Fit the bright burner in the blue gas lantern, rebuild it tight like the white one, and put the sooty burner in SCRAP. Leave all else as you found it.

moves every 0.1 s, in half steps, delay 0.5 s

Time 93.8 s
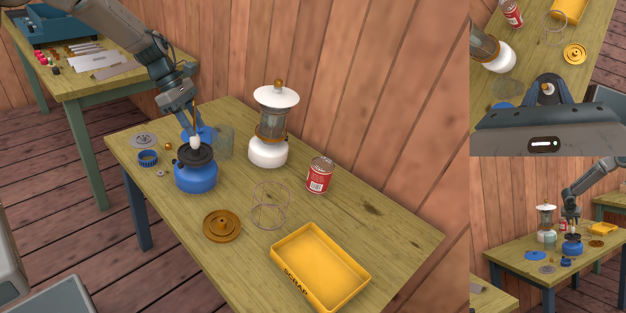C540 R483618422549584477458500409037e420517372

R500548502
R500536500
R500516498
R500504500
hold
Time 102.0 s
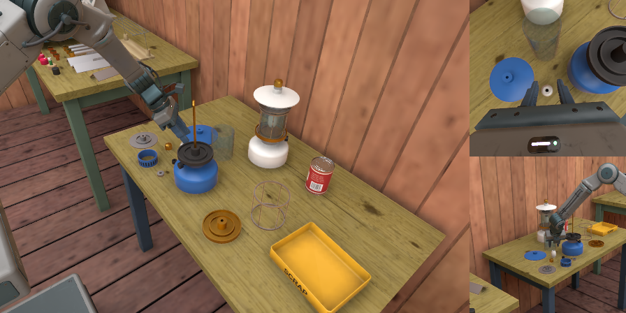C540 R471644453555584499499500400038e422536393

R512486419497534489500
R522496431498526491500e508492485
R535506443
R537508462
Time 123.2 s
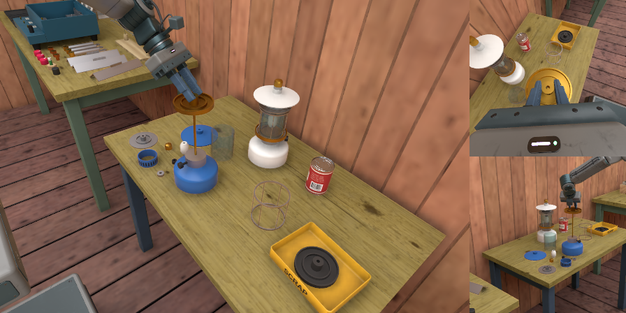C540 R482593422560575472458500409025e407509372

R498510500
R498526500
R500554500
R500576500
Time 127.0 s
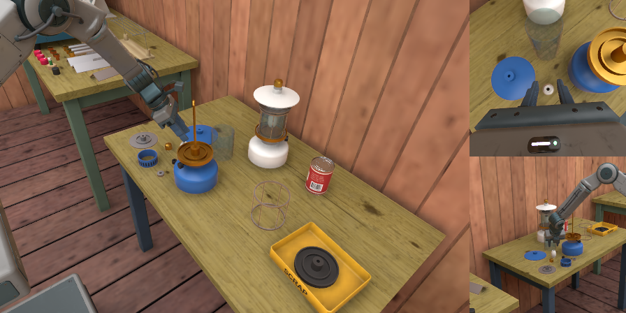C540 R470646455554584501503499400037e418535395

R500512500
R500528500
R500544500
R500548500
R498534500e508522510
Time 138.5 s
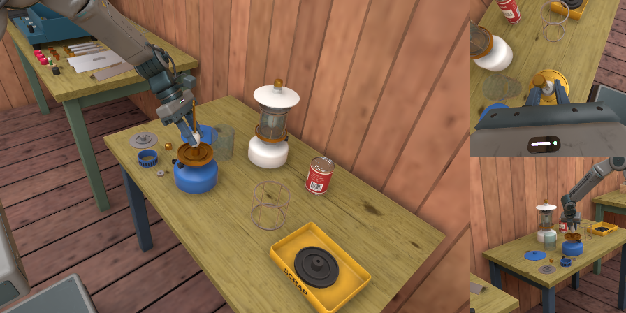C540 R482627423549584477458500409027e418520379

R500508500
R500510500
R500508500
R498508500
R500500500
hold
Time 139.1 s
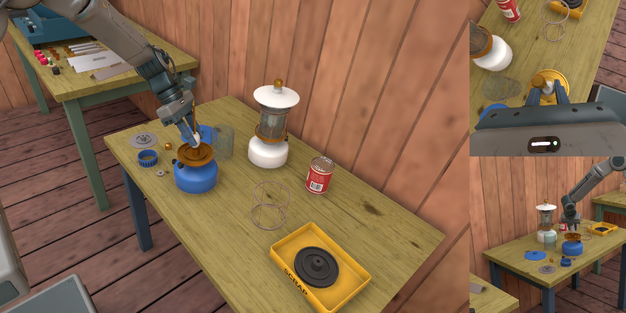C540 R482627422549584477458500409027e419520379

hold
hold
hold
hold
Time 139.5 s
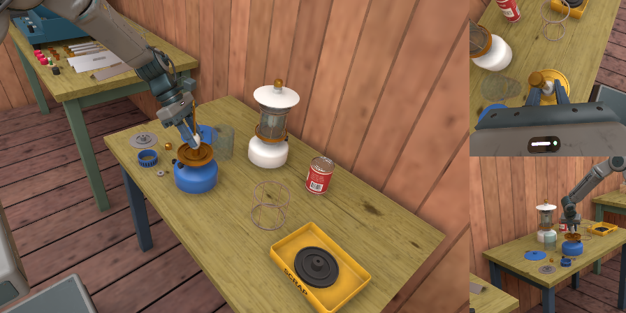C540 R482628422549584477458500409027e419521380

R498500500500500500511
hold
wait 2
R498498501
R488492505
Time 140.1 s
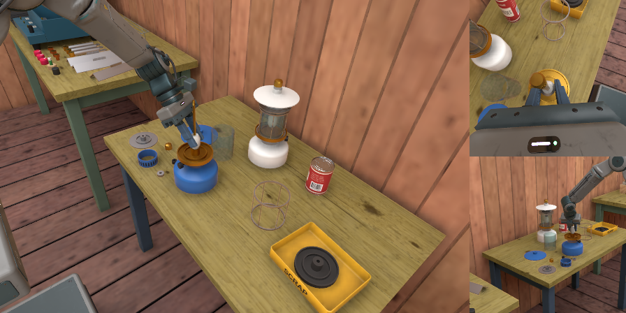C540 R483628423549584477458500409027e419521380

R472482513
R450470525
R437468536500502500500
R437484546500506500500
R445514554500510500497
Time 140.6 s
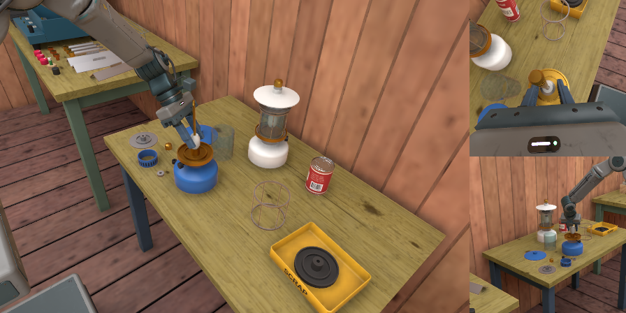C540 R482628423549584477458500409038e419521380

R460552554500514500500
R476582546500514500497
R488600532500510500500
R493604519
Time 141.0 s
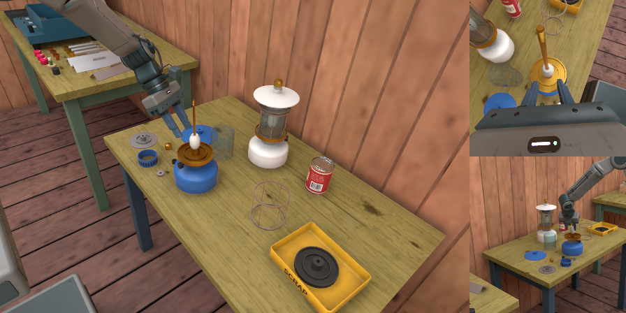C540 R471622428549584477457500410038e414518380

R496600507
R500584502
R498558501
R500532500
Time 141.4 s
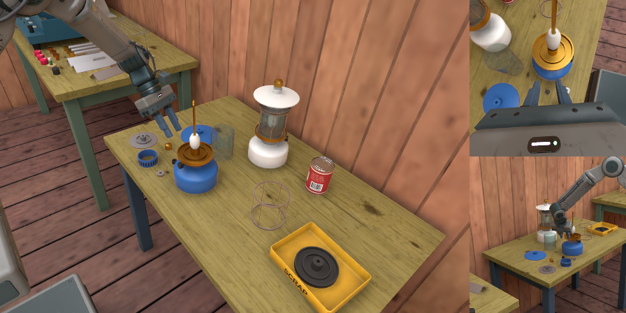C540 R464632438546584472450500414032e413526391

hold
hold
R500500500
hold
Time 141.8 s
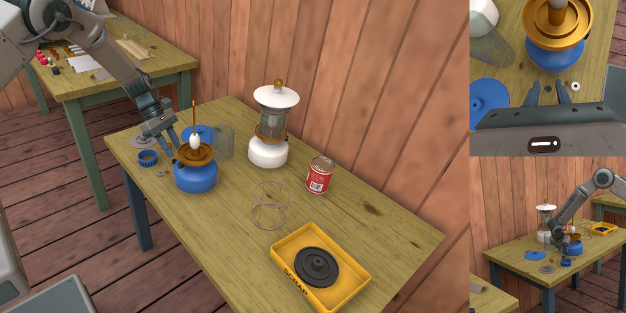C540 R463654441546584471448499415032e415539400

hold
hold
R500506500
R500514500
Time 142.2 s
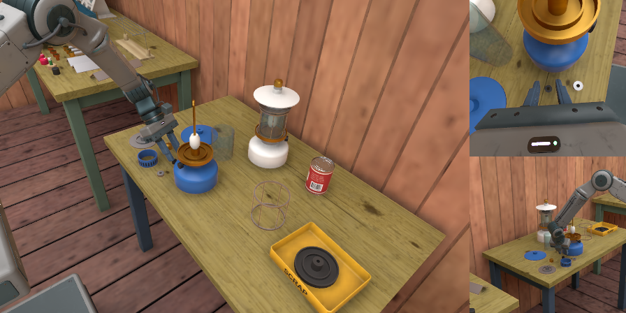C540 R463657440546584472448500415032e416542402

R498520500
R498520500
R500514500
hold
hold
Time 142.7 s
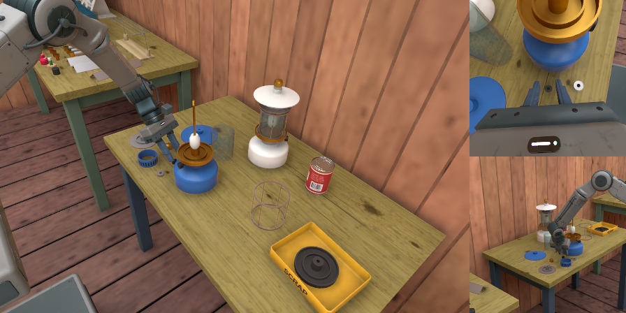C540 R463658441546584472448500415032e416542402

R500500500500500500480
hold
hold
hold
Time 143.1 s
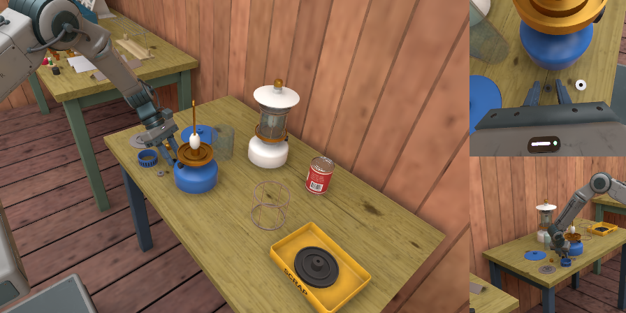C540 R463661441546584472448500415032e416545403

hold
hold
R500488500
R500474500
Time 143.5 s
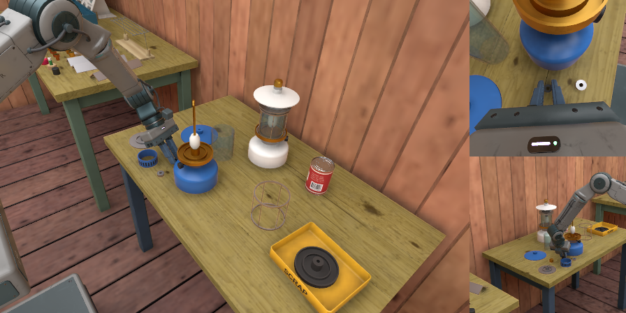C540 R463661441546584472448500415015e416545403

R503448497
R506426493500498500500
R511406488
R516398485500496500500
R519394482500496502500
R519394482500496502500
R519394482500496500500
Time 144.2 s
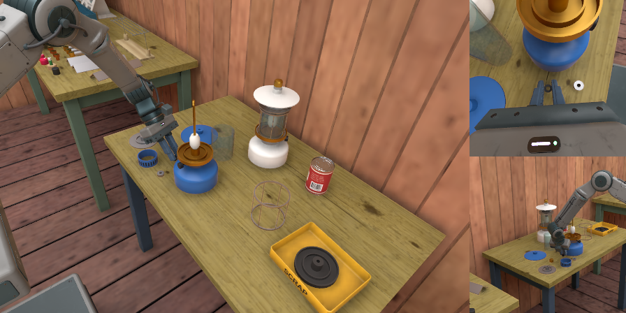C540 R463656440546584472448500415015e415541401

R518394484500496500500
R521394483500496500500
R524396479500496500500
R529398474498494500500
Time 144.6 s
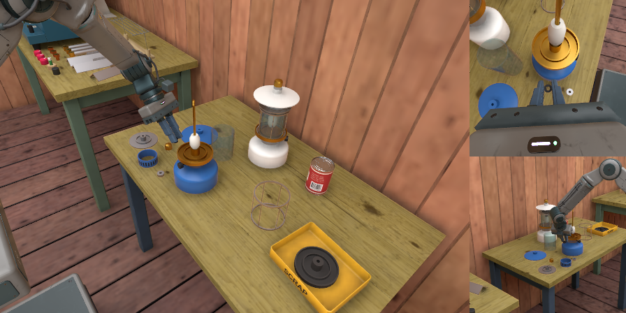C540 R466635438546584473450500413015e414528392

R533404469
R540418463500496500500
R543436461500496500500
R536460466
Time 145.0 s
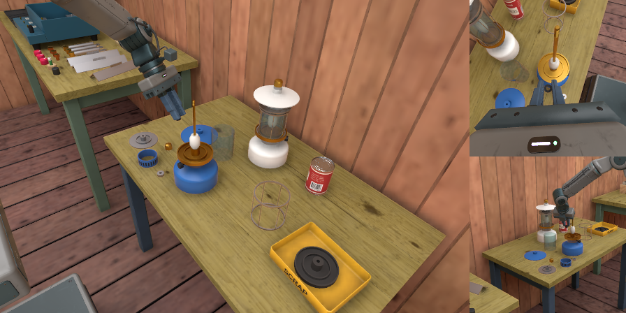C540 R470612434547585475453500412015e411516381

R524482477
R511502488
R505514497
R500520500500498500500
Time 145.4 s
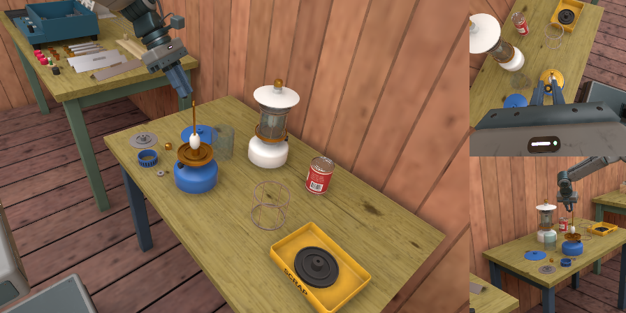C540 R477592428548585476456500410015e408509371

R500518502
R500510500
R500506500
hold
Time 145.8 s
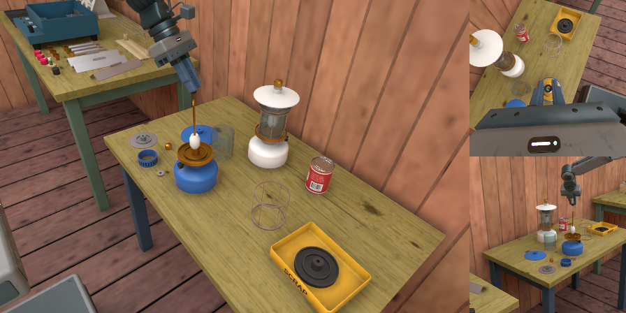C540 R482587422548584477457499410015e408507367

hold
hold
R500502500
R500506500
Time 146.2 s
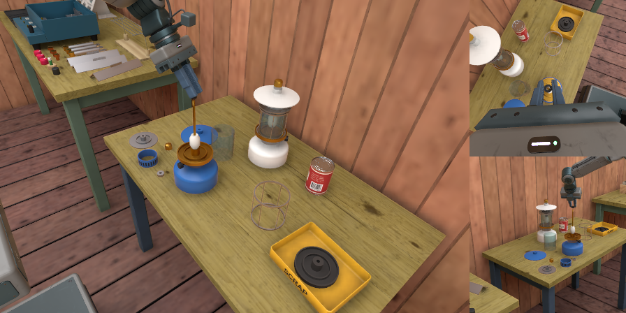C540 R482591423548584477458499409015e409508368

R500510500
R500510500
R500510500
R500510500
R498512500
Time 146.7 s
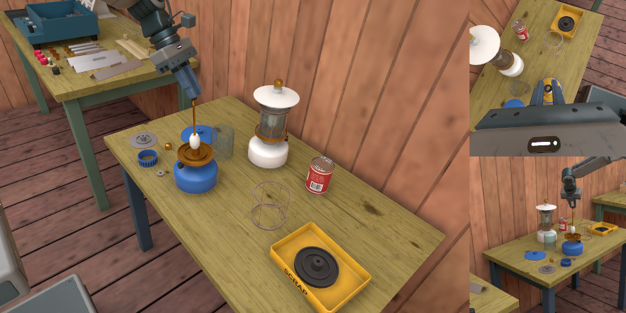C540 R482591422548584477458499409015e409508368

R499512498
R500510498
R500510500
R500508500
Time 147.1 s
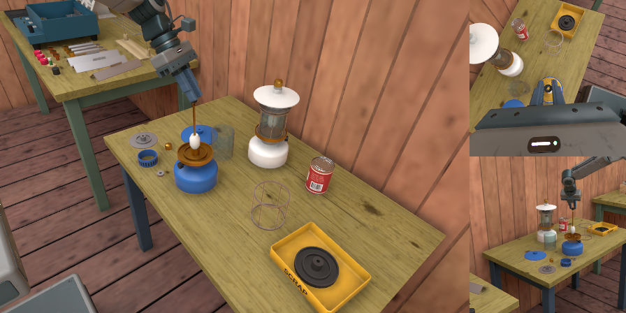C540 R482594423548584477458499409015e410509369

R500504500
Re505500495
hold
hold
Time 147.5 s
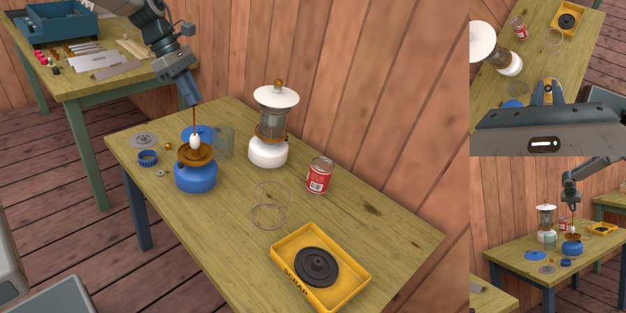C540 R482596422548584477458499409015e410509369

hold
R500510500
R500524500
R500544500
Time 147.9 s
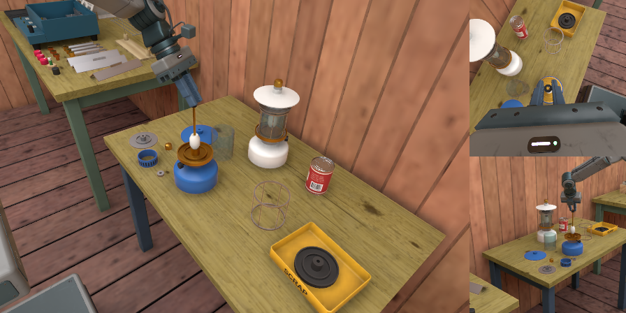C540 R482597422548584477458499409015e411510369

R500562500
R500574500
R500572500
R499556498
R498538500
